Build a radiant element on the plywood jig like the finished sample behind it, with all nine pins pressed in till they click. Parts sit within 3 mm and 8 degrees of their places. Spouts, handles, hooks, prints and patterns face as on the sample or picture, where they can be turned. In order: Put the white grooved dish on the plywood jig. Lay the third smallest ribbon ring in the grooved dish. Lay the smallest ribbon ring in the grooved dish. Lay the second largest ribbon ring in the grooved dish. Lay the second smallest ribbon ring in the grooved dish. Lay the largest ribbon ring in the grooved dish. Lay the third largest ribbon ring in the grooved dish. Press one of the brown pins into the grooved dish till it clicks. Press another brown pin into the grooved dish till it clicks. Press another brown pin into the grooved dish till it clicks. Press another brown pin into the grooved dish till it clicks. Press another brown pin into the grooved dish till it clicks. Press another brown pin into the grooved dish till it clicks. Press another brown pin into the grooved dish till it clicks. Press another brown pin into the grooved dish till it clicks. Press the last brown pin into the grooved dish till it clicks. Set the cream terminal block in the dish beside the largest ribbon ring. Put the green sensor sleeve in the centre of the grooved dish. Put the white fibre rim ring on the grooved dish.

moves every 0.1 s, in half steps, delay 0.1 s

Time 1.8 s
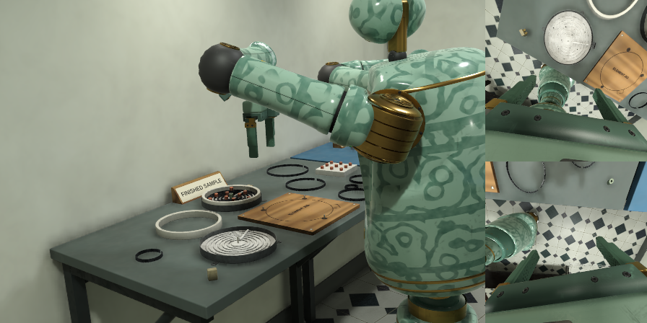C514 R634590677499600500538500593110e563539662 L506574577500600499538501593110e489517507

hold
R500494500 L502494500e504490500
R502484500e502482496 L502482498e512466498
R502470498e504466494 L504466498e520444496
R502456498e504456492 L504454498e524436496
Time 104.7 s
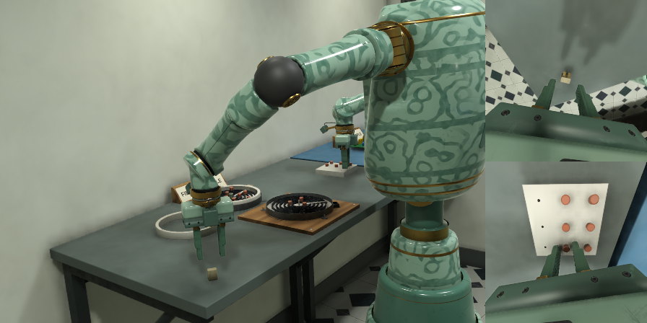C514 R585631747500600500538500593024e649549726 L473625539500600500597500524040e514524500

R500500500500500500476
hold
hold
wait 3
R500474500
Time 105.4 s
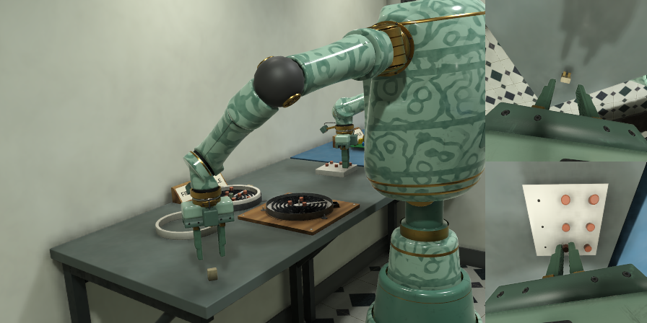C514 R585632747500600500538500593011e649549726 L473625539500600500597500524040e514524500

R498448496
R488434468
R476436436
R466454414
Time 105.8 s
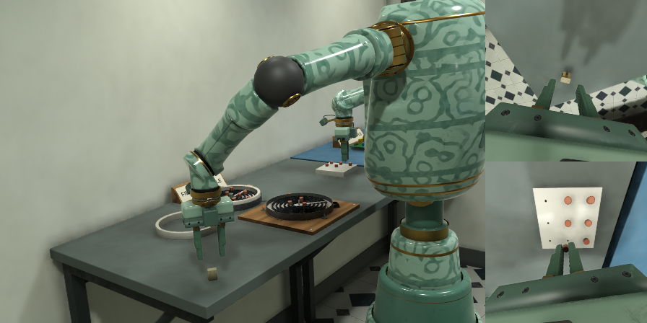C514 R584623745500600500538500593011e651545727 L473625539500600500597500524040e514524500

R462474400
R460488394
R460496392
R460500392
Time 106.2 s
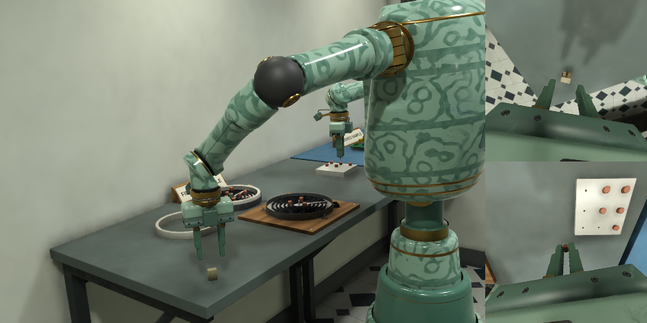C514 R576616725500600500538500593011e648546727 L473625539500600500597500524040e514524500

R460500394e450546482
R460500394
R460500392
R460500392
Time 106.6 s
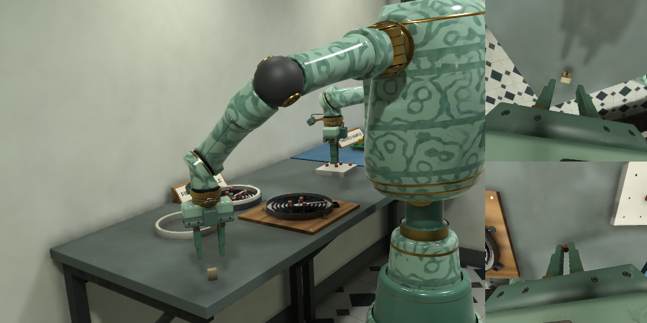C514 R568616702500600500538500593011e637555724 L473625539500600500597500524040e514524500

R460500394
R460500394
R460498394
R462498394e422532448
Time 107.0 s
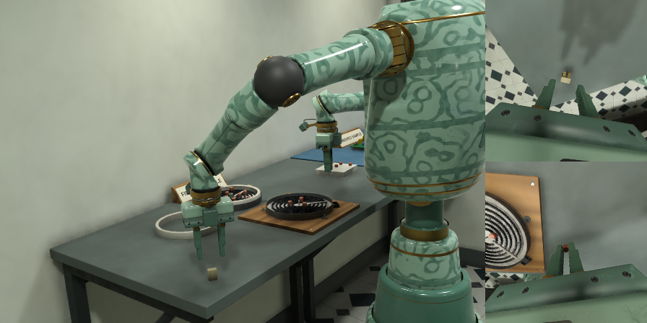C514 R559616679500600500538500593011e620563717 L473625539500600500597500524040e514524500

R462500392
R462502392
R462504396
R464508404
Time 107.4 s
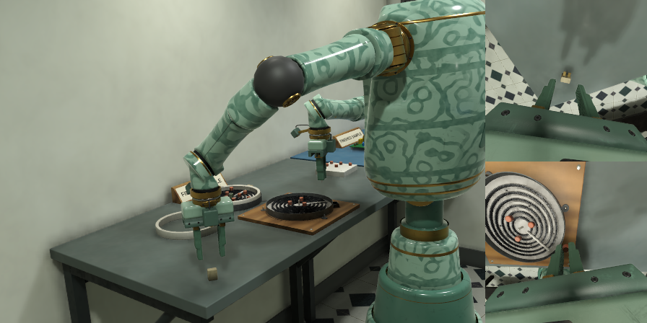C514 R550616656500600500538499593011e603569705 L473625539500600500597500524040e514524500

R470516416e456520432
R480524440e478524444
R490530464
R496520486
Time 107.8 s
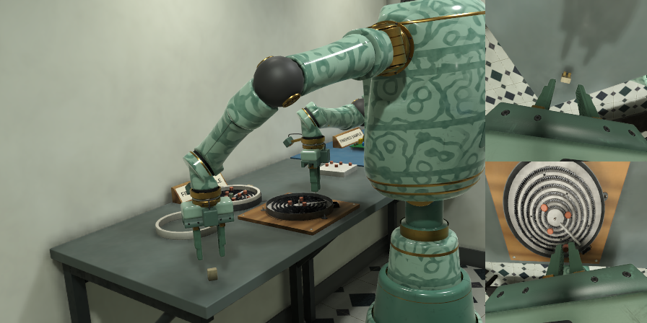C514 R544619638500600500538500593011e592573692 L473625539500600500597500524040e514524500

hold
R500500500
hold
R500502500
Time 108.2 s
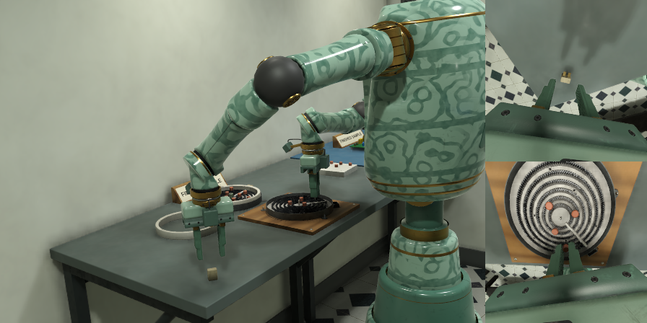C514 R543622636500600500538500593011e592574689 L473625539500600500597500524040e514524500

R502510502
R502520500
R502522500
R500518500
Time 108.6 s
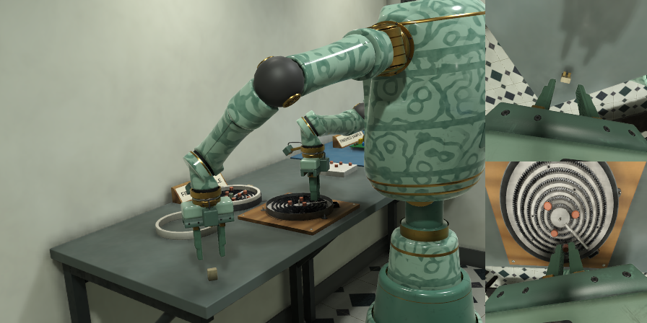C514 R543625636500600500538500593011e593575689 L473625539500600500597500524040e514524500

R500516500
R502518500
R502522500
R502526500
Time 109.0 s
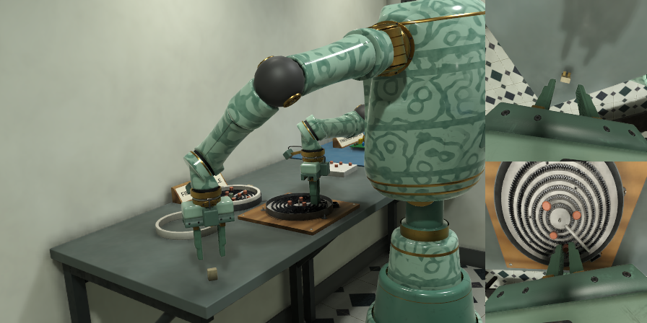C514 R543628636500600500538500593011e594576688 L473625539500600500597500524040e514524500

hold
hold
R502512502
R502504502
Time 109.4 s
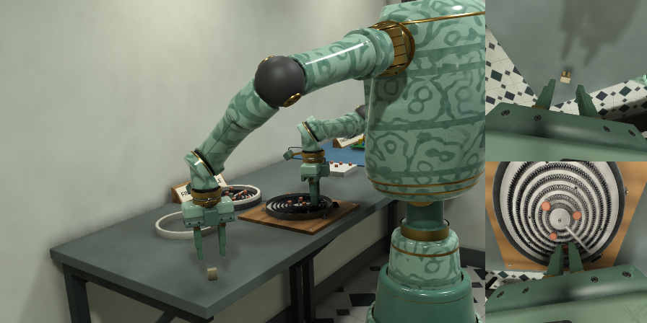C514 R543628636499600500538500593011e594576688 L473625539500600500597500524040e514524500

R502502502
hold
hold
hold
R502502500502500500510
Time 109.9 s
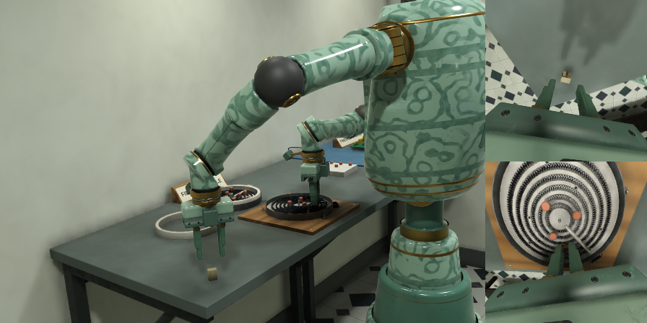C514 R543628636500600500538500593011e594576688 L473625539500600500597500524040e514524500

R502502500502500500507
hold
hold
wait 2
R500472502
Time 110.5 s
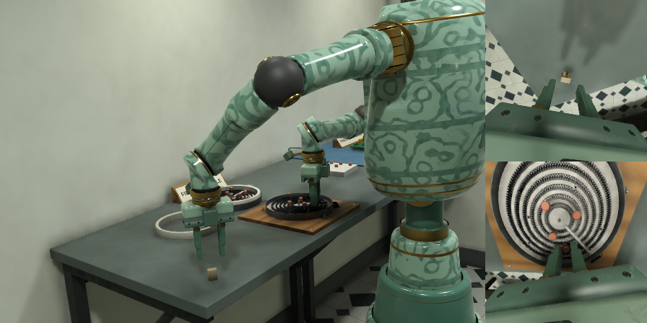C514 R543629636500600501538500593018e594576688 L473625539500600500597500524040e514524500

R502448510
R512442542
R522452578498500498506
R528468600e550478576
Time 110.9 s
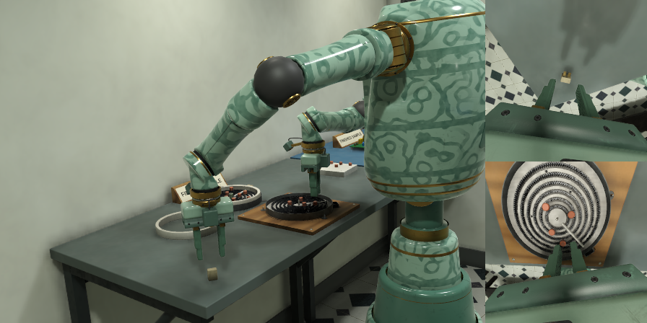C514 R544620640499600501538500593018e594573693 L473625539500600500597500524040e514524500

R532482610e566482572
R534494612
R532498612
R532500612
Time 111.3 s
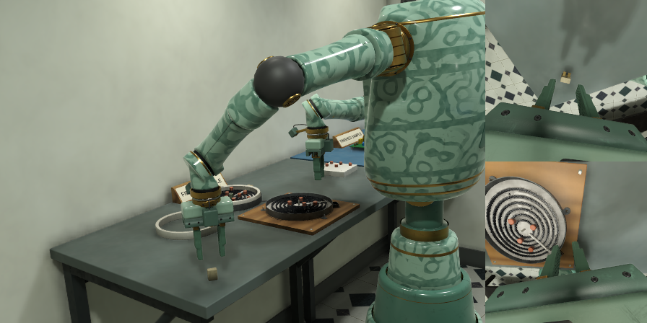C514 R550615662500600499538501593024e606568708 L473625539500600500597500524040e514524500

R532500612
R534500612e576474538
R534500610
R532500612
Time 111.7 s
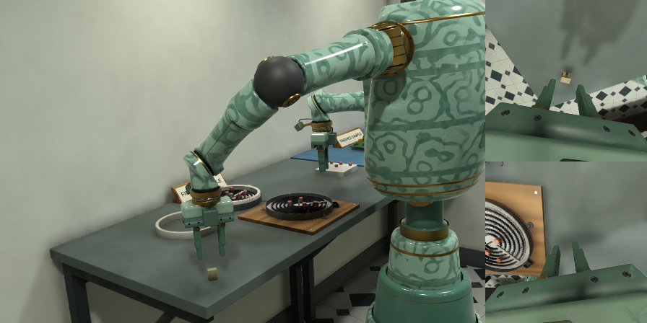C514 R557615686500600499537500593024e622562719 L473625539500600500597500524040e514524500

R532500612
R532500612
R532500610502500502500
R532498610
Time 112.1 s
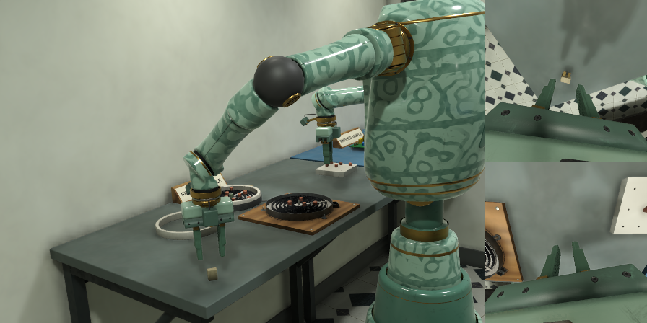C514 R564616710501600500537500593024e635555724 L473625539500600500597500524040e514524500

R534500610
R532502610500500500500
R532506608
R530514596
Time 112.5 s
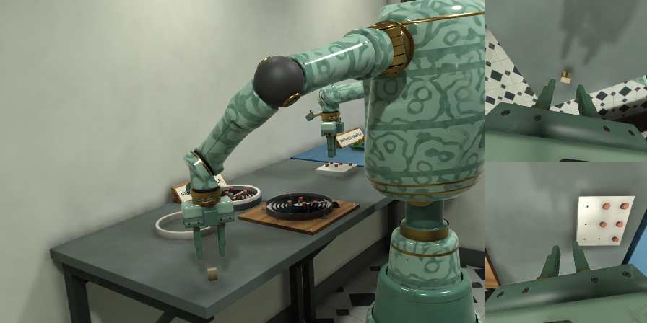C514 R571616734500600500537500593024e643549727 L473625539500600500597500524040e514524500

R524522580
R518532554
R510538530
R504526512
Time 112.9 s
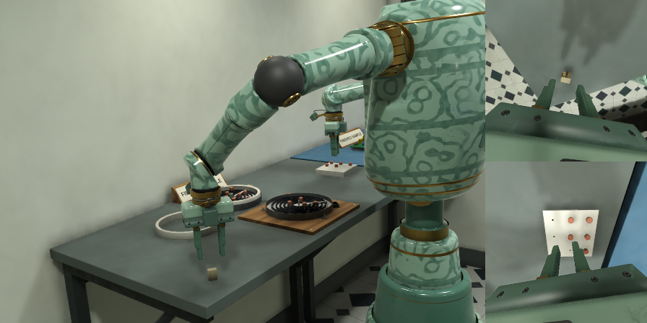C514 R576620751500600499538501593024e643549727 L473625539500600500597500524040e514524500

hold
R500500498
hold
hold
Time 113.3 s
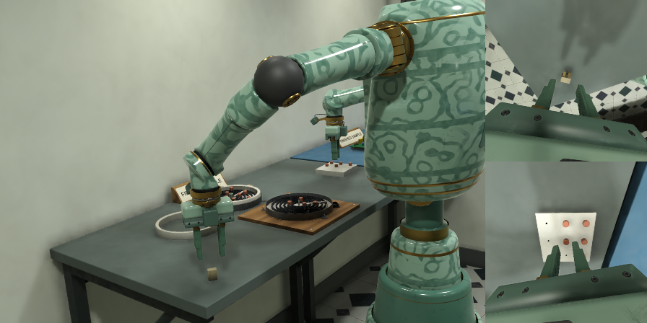C514 R577624753500600500537500593024e642551726 L473625539500600500597500524040e514524500

hold
hold
R498500498
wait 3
R502516502
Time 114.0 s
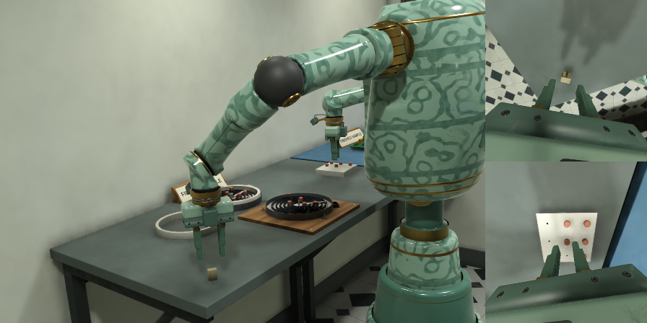C514 R576624753500600500537500593024e642551726 L473625539500600500597500524040e514524500

R504532502
R504534500
R502526500
R502516500
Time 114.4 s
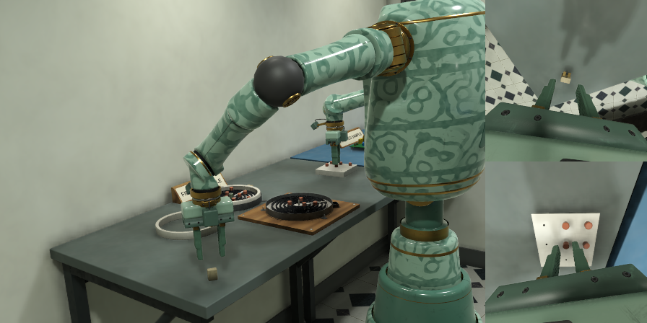C514 R577629753500600500537500593024e641553725 L473625539500600500597500524040e514524500

hold
hold
R500498500500500500476
hold
